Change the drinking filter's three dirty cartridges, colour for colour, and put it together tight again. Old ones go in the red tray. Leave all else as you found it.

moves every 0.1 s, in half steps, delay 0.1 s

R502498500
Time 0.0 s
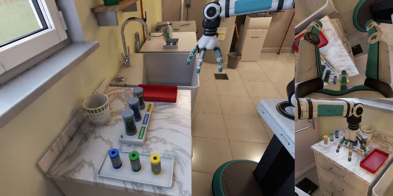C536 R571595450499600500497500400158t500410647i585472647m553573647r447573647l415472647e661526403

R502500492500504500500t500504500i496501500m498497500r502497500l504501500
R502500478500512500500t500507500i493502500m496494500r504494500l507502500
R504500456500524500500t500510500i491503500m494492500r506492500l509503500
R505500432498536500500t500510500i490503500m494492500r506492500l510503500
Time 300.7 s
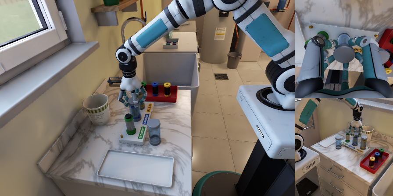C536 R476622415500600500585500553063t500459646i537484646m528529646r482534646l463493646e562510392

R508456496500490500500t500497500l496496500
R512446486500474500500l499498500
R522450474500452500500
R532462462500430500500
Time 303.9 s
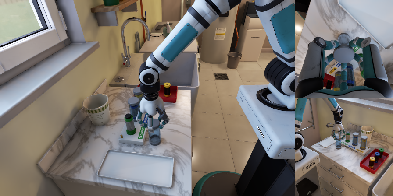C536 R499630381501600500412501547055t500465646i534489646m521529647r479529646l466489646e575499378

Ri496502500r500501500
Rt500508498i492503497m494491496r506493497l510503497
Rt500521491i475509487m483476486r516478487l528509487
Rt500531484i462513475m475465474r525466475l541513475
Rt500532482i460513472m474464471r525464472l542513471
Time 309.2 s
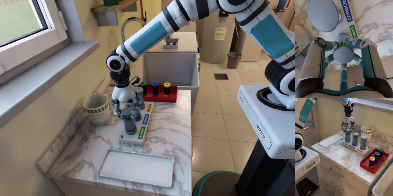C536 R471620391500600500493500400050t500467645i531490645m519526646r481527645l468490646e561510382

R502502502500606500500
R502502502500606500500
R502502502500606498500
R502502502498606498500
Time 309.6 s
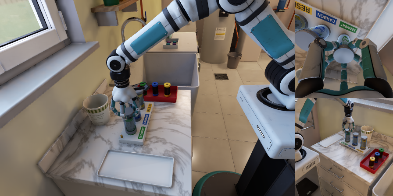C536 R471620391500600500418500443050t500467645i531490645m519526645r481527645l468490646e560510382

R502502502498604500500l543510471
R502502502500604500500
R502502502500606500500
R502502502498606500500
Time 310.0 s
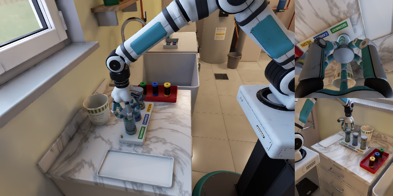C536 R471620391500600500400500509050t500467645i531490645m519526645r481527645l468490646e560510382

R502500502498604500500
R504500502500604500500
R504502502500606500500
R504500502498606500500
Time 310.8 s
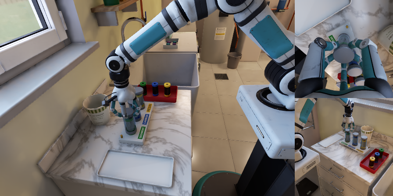C536 R470620391501600500511500599050t500467645i531490645m519526645r481527645l468490646e560510382

R504500500500604500500
R504500500500604500500
R504500500500604500500
R504500500500604500500
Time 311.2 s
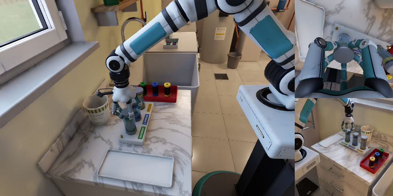C536 R470620391501600499579500561050t500467645i531490645m519526645r481527645l468490646e560510383

R504500500500600500500
R502500500500564500500
R502500500502524500500
hold
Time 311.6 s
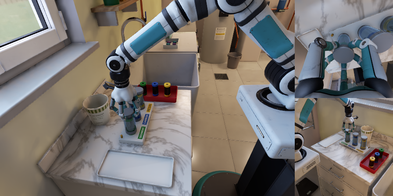C536 R471621391500600499600500508050t500467645i531490645m519526645r481527645l468490646e560510383

hold
R502498502500500500500
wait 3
R502498500500496500500t500528484i465511478m476468475r523468476l540510474
R502500500500494500500t500514495i483505493m488484492r511484492l520505492
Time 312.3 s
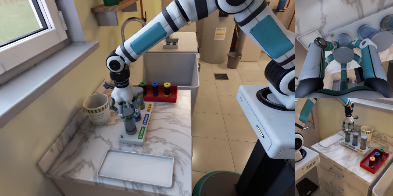C536 R471621391500600500600500506050t500467645i531490645m519526646r481527645l468490646e560510383

R502500500500494500500t500499500i499500500m500499500r500500501l500500501
Ri501500500m501500500r500501500
Rl500500499
R502502500500496500500t500500499m500500499r500500499l500500499
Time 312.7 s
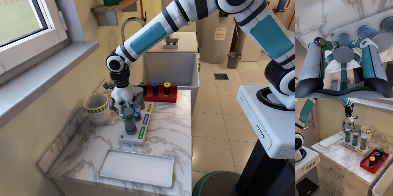C536 R471620391500600499600500510054t500465646i533489646m520528646r480528646l466489647e560510383

R504502500500480500500t500499500i501500500m500501500r499500500l499499500
R504500500500462500500t500496500i503499500m501502500r498502500l497499500
R502500500500434500500i503498500m502502500r498503500l496499500
R502498500500410500500t500498500r499502500l498499500
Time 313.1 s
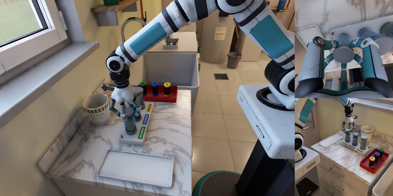C536 R471621391501600500597500525057t500463646i535490646m521529646r479529646l465489646e560510382

R502498502500400502500
R502498502498398502500i501500500m501502500r499501500l499500500
R504496502498398500500t500499500i502500500m501502500l499500500
R502496502500398500500t500499501i502500501r499502501
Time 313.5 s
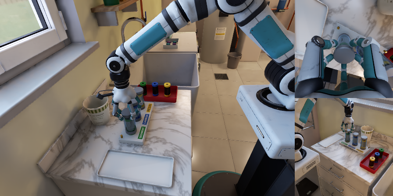C536 R471621391500600500556500583061t500461646i537488646m522531646r477531646l463488646e560510382

R502498502500398500500m501501501
R502498502500398500500t500499501
R502498502500398500500l499500500
R502498502498398500500
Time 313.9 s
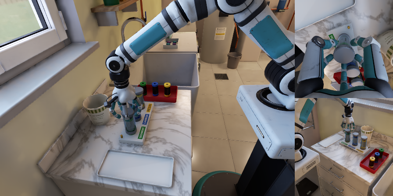C536 R470621391501600500481500598065t500460647i539488647m524533647r476533647l462488646e560510382

R504498502498398500500
R504498502500398502500
R502498502500398502500
R502498502500398500500
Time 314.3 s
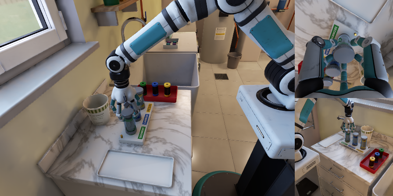C536 R471621391500600500417500556065t500459647i539488647m524533647r476533647l461488646e560510382

R502498502500398500500
R502498500500398500500
R502496500500398500500
R502496502498398500500
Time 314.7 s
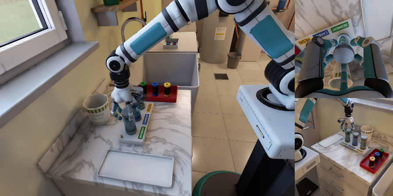C536 R471621391500600500402500482065t500459647i539488647m524533647r476533647l461488646e560510382

R504498502498398500500
R504500502500398500500
R502498502500398502500
R502496502500398502500
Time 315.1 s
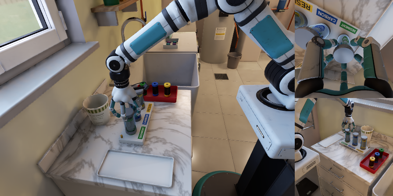C536 R471620391501600500443500418065t500459647i539488647m524533647r476533647l461488646e560510382

R502498502500398500500
R502498502500398500500
R502498502500398500500
R504498502500398500500
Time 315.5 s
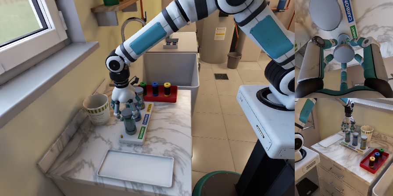C536 R470620391500600500517500402065t500459647i539488647m524533647r476533647l461488646e560510382

R504498500500398500500
R504498500498404500500
R502498502498440502500
R502498502500480502500
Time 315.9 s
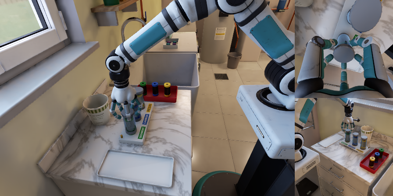C536 R471620391501600500581499441065t500459647i539488647m524533647r476533647l461488646e560510382

hold
hold
R502498502500504500500t500502500i498500500m499498500r501498500l501500501
Rt500506500i495501500m497495500r503495500l504501501
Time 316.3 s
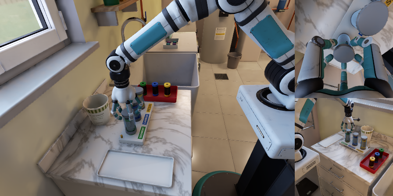C536 R471620391500600500586500449065t500459647i539488647m524533647r476533647l461488646e560510382

R502498502500506500500m497495500l504501500
R502498502500510500500t500506500i495502500m496495500r503495500l506502500
R502498502500530500500t500506500i495502500m496495500r503495500l506502500
R504498502500554500500t500500499i499500500m499499500r503495500
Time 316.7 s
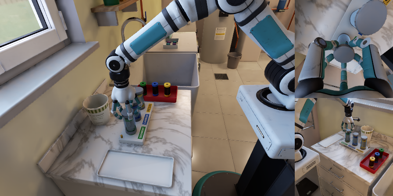C536 R470620391500600500583500444055t500465647i535489647m521529647r479529647l465489647e560510382

R504498502500578500500t500502499i498501499m498498499r501498499l501500499
R504500502500594500500t500515494i481506492m488483491r512484492l518506492
R502500502500602500500t500528487i466512481m478470480r521472480l533511481
R502498502500604500500t500536479i456515469m472462468r527463468l543514469
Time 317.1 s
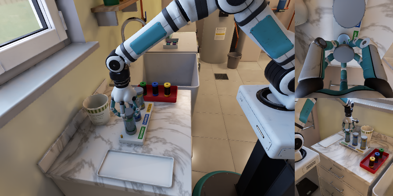C536 R471620391500600500541500409052t500465647i533489647m520528647r480527647l468489647e560510382

R504498500500604500500i457514470m473463469r526464469l542513470
R504496500500602500500t500534480r526464470
R502496500500602500500i458513471l541513471
R502496500500604500500
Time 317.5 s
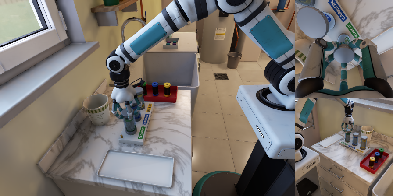C536 R471621391500600500464500407050t500467646i532490646m519527646r481526646l469490646e560510382

R502496500500604500500
R502496500500604500500
R502496500500604500500
R502496500500602500500
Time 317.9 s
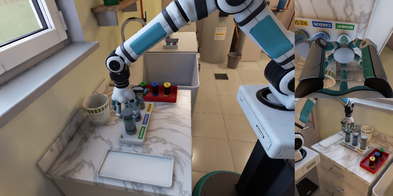C536 R471621391500600500408500460050t500467646i532490646m519527646r481526646l469490646e560510382

R502496500500602500500
R502496500500604500500
R502496500500604500500
R502496500500602500500
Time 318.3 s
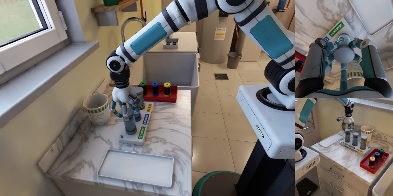C536 R471621391500600499407500537050t500467646i532490646m519527646r481526646l469490646e560510383

R502496500500602500500i457512471
R502496500500604498500
R502496500500604498500
R502496500500604500500
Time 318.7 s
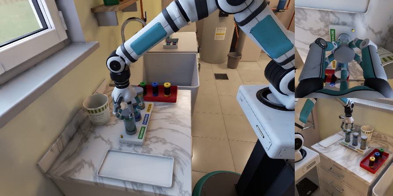C536 R471621391500600500460500592050t500467646i532490646m519527646r481526646l469490646e560510382

R502496500500604500500
R502496502500602500500
R502496502500602500500
R502496502500604500500i457511471m475462470r527465470
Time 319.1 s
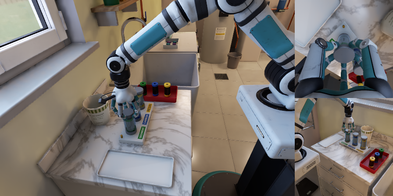C536 R471621391500600500537500593050t500467646i532490646m519527646r481526646l469490646e560510382

R502496502500604498500
R502496502500604498500
R502496502500602500500
R502496502500572500500
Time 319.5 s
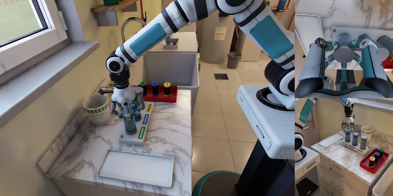C536 R471621391501600500592499539050t500467646i532490646m520527646r481527646l469491646e560510382

R502496502498530500500
hold
hold
hold
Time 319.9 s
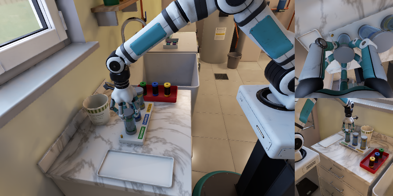C536 R470621391500600500600500507050t500467646i532490646m520527646r481527646l469491646e560510382

hold
Rr526464470l541511472
R502494502
R502494502500500500500
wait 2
R502494502498498500500t500523489i469509484m481473483r518474483l530508484
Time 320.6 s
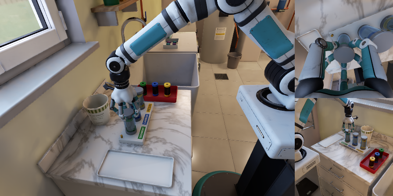C536 R471621391500600500600500507050t500467646i532490646m520527646r481527646l469491646e560510382

R502494502498496500500t500506498i492502497m495493497r505493497l508502497
R502494502500496500500t500499500i500500501m501500500r501500500l500501500
Ri500499500r500501500l499500500
R502496502500498500500i500499500m501500500
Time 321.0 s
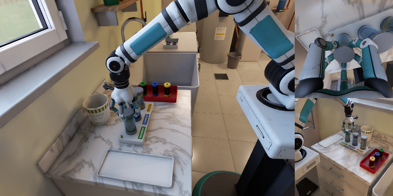C536 R470621391500600500600500510055t500465647i534489647m521529647r480528647l467490647e560510382

R502496502498494500500t500500499i500500499r500500499l500500499
R502498502498480500500t500497499i502499499m502502499r499502499l498499499
R504498502500462500500t500493499i505498499m503504499r497505499l494498499
R504498502500436500500t500495500m504504499r496505499l494498500
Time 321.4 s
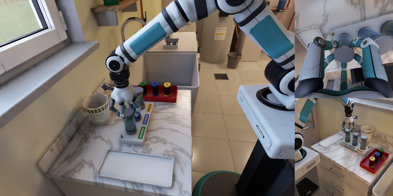C536 R470621391500600500598500521058t500463646i535489646m522530647r479530646l466489646e560510382

R504498502500410500500t500497501i503499500m502503500r498503500l496498501
R502500502500400500500
R502500502498398500500
R504498502498398500500m499500500
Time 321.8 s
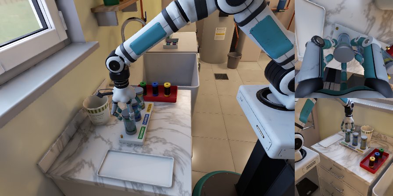C536 R470621391501600500564500577067t500459647i539488646m525534646r476534646l461487647e560510382

R504498502500398502500
R502498502500398502500
R502498502500398500500
R502498502500398500500
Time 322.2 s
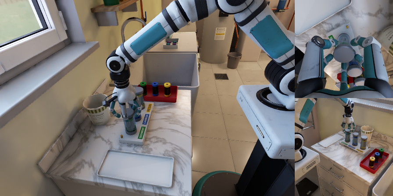C536 R470621391500600500491500600066t500459647i539488646m524534646r476534646l461487647e560510382

R502498500498398500500
R502498500498398500500
R504498502500398500500
R504498502500398500500
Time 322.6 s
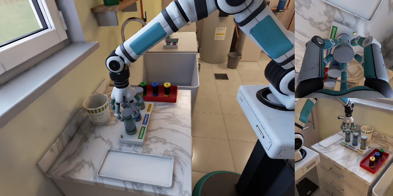C536 R470621391500600499423501564066t500459647i539488646m524534646r476534646l461487647e560510382

R502498502500398500500
R502498502500398500500
R502498502500398500500
R502498502498398502500
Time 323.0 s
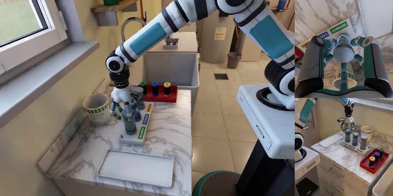C536 R470621391501600500400501491066t500459647i539488646m524534646r476534646l461487647e560510382

R502498502498398500500
R504498502500398500500
R504498502500398502500
R502498502500398502500
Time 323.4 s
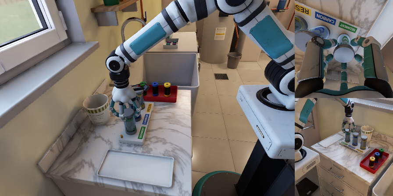C536 R471621391500600500436500424066t500459647i539488646m524534646r476534646l461487647e560510383

R502498502500398500500
R502498500500398500500
R502498500500398500500
R504498502500398500500
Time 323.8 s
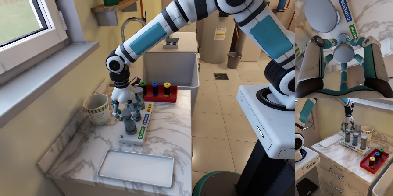C536 R470621391500600500508500400066t500459647i539488646m524534646r476534646l461487647e560510382

R504498502500398500500
R502498502498398500500
R502498502498406502500
R502498502500442502500
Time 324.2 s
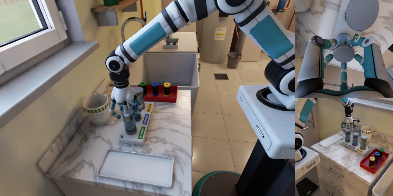C536 R470621391501600500575499434066t500459647i539488646m524534646r476534646l461487647e560510382

R504496502500480500500
hold
R502498502500500500500
Rt500502500i499500500m500499500r500499500l502501500
R502498502500502500500t500505500i496501500m498496500r502496500l505502500
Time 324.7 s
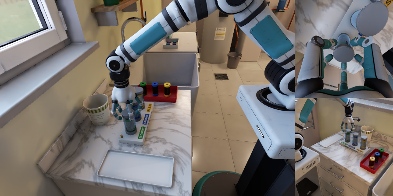C536 R470621391501600500586499449066t500459647i539488646m524534646r476534646l461487647e560510383

R502498502500506500500t500505500
R502498502500506500500t500505500i496501500m497496500l505502500
R504500500500510500500t500505500i496501500m497497500r502497500l505502500
R504500500500530500500t500505500m497497500r502497500l505501500
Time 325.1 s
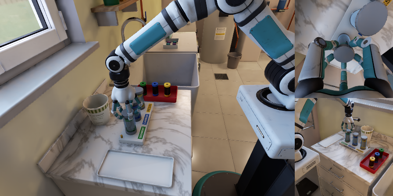C536 R470621391501600500584499445057t500465647i535489646m522530646r478530646l466489647e560510382

R502498502500554500500t500501500i496501501m500501500r502497501l501500500
R504498502500578500500t500500499i501500500m500501500r503497500
R504500502500594500500t500514494i484505493m489485493r510487493l518505492
R502500502500600500500t500527487i468511482m479471482r519474482l534511480
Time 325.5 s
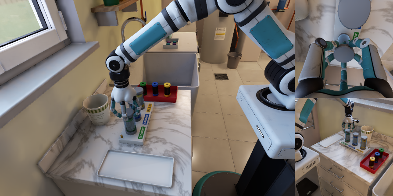C536 R470621391500600500549500413055t500465647i534488647m521530647r479528647l467490647e560510382

R502498502500604500500t500535480i458514471m474464471r525465471l544514469
R504498500500604500500
R504496500500602500500m475464472r524466473l542512471
R504496500500602500500
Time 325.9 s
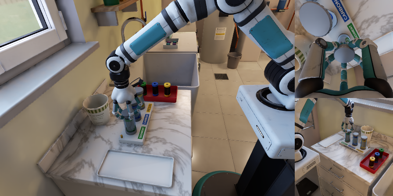C536 R470621392500600500474500404050t500468646i532489645m519528646r481527645l470491646e560510383

R502496500500604500500
R502496500500604500500
R502496500500604500500
R502496500500604500500
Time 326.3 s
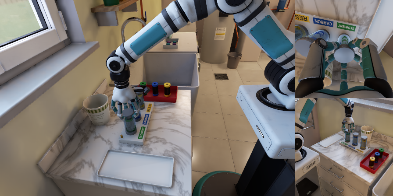C536 R471621392500600500408500460050t500468646i532489645m520528646r481527645l470491646e560510383

R502496500500602500500
R500496500500602500500
R500496500500604500500
R500496500500604500500
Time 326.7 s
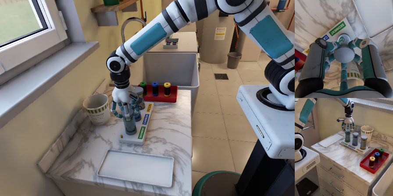C536 R471621391500600500404500527050t500468646i532489645m519528646r481527645l470491646e560510383

R500496500500604500500
R500496500500604500500
R500496502500602500500
R500496502500602500500
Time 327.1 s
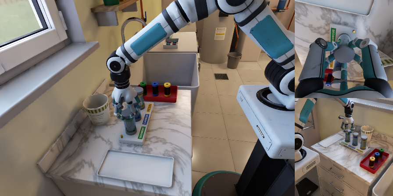C536 R471621391500600500452500588050t500468646i532489645m519528646r481527645l470491646e560510382

R500496502500604500500
R500496502500604500500
R500496502500602500500
R500496502500602500500i460515472m476463472r524465472l542511471
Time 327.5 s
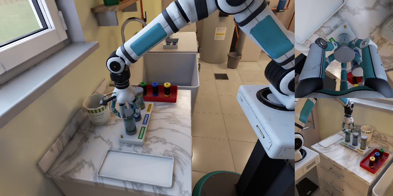C536 R471621391500600500528500596050t500468646i532489645m519528646r481527645l470491646e560510382

R502496504500604500500
R502496504500604500500
R502496504500604500500
R502496504500602500500
